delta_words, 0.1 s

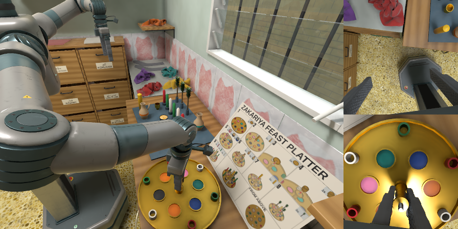R 28 579 377, 0 100 0, -34 -1 -94, 25. L -400 308 1081, 0 100 0, 51 0 -86, 128. Base. Camera 633, 0 57 82, 100 0 0

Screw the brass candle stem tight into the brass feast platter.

R left 1 cw 38 close 9 L right 0 tipaway 0 B500500500
